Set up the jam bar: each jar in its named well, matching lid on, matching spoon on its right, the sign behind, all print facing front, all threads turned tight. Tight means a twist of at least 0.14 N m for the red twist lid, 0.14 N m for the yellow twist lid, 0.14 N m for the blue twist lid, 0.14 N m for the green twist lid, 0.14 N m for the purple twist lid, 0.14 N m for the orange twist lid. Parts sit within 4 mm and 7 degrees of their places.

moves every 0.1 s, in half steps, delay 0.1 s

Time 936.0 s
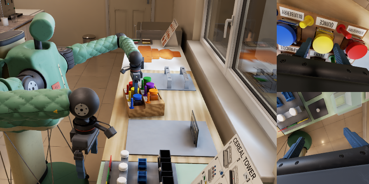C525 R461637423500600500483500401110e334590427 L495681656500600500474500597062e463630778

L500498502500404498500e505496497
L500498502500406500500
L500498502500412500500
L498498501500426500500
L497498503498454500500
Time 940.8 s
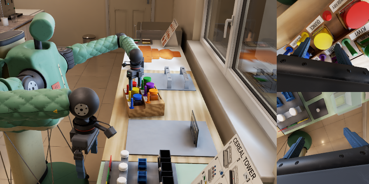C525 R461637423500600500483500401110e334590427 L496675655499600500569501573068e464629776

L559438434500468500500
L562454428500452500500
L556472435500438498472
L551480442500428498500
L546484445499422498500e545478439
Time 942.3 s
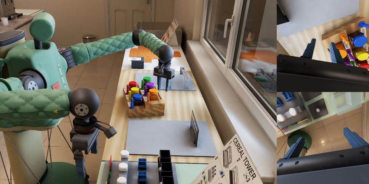C525 R461637422500600500483500401110e334590427 L537657607500600500411500545040e499611728

L545494449500422500500e525488428
L545496449500420498500e523490429
L545494447499420498500e521490427
L545494449499422498500
L545498447500422500500
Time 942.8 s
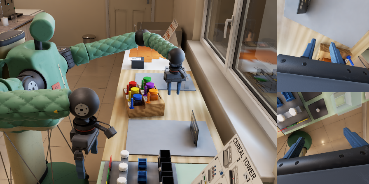C525 R461637422500600500483500401110e334590427 L550657592500600500404500472040e505606711

L548498444500422500500e520500414
L551502440499430498500e517496411
L556508435499436498500
L560522430500452498500
L563536426500470498500
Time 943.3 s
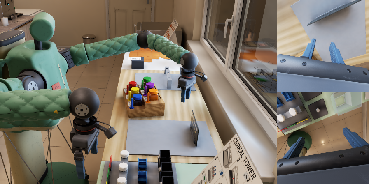C525 R461637422500600500483500401110e334590427 L565658576500600500444500417040e509605690

L547550447499486498500e513538411
L528558470e508536442
L511546490
L500530498
L500512502
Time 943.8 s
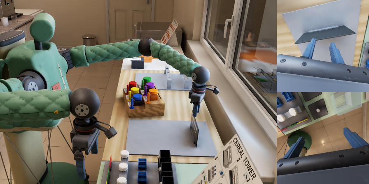C525 R461637423500600500483500401110e334590427 L576671563500600501457501410040e512612673

hold
hold
hold
L497496503500510502500
L497496503500524502500
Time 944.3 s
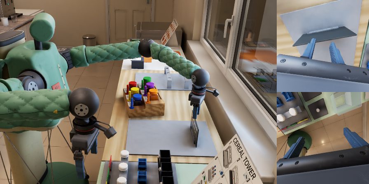C525 R461637422500600500483500401110e334590427 L576673562501600500457500410040e512613673

L497498503500546500500
L498500501500564500500e502514482
L500500502500578500500
L500500502500582500500
L497504503500582500500e502518484
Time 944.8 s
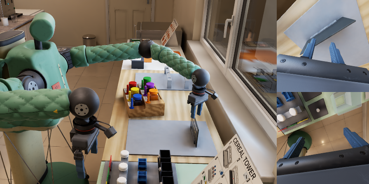C525 R461637422500600500483500401110e334589427 L576673563500600500420500440040e512615673

L497506503500578500500
L497516503500562500500
L500528502500544500500
L500544502500522500500e502528484
L498552501
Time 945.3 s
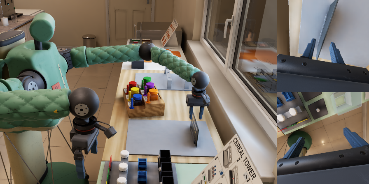C525 R461637423500600500483500401110e334590427 L576678563500600500400500499040e513619673

L498540501
L498528501500500500460
L498510501
hold
L499496504499500498500
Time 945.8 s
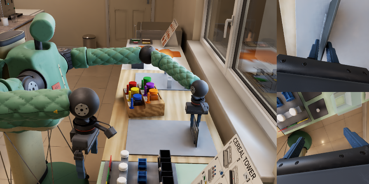C525 R461637422500600500483500401110e334590427 L576688563499600501400499502010e513624673

hold
hold
hold
L498482501500500500500
L497462503
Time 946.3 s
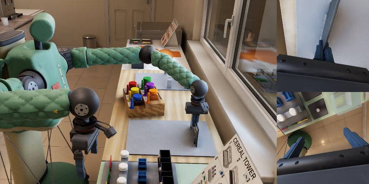C525 R461637423500600500483500401110e334590427 L576688563500600500400500502003e513624673

L493432511e497472493
L488408524e497458503
L478402550e494458535
L467410579500498502500e491464566
L458428601500496502500e485470591
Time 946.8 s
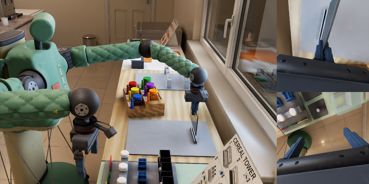C525 R461637422500600500483500401110e334589427 L573670568501600500400501502003e512614680

L453440610500494502500e480476600
L450452614500492500500e478488602
L449460613502492500500e472490600
L448466615501492502500e468494599
L450470616500492502500e461496604
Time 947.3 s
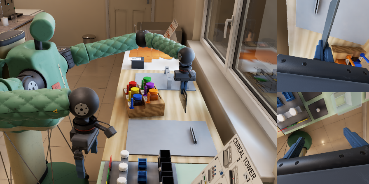C525 R461637423500600500483500401110e334590427 L561655597501600500400501496003e505607711

L449472620498490501500e454496606
L449474620498490501500
L449474621498492501500
L447476619498492501500
L448478615498492501500e437508592
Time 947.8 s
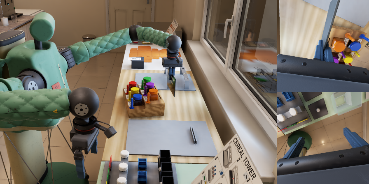C525 R461637423500600500483500401110e334590427 L547647629501600498401501488003e490606743

L451480614498494501500e434508587
L458492601e438516578
L467512579498500500500
L478540548
L491562520
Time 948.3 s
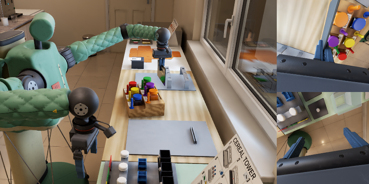C525 R460637423500600500483500401110e334590427 L535645656501600496401500484003e472610766

L499572506
L499572504e503528503
L498552501498500500500e501516502
L495530503
L498510501
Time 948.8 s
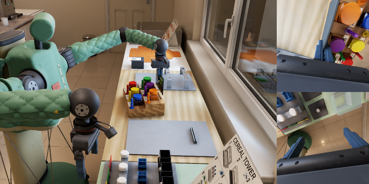C525 R461637422500600500483500401110e334590427 L535663659501600495401500484003e470617770

hold
L500498502
hold
L498498501
L494500501
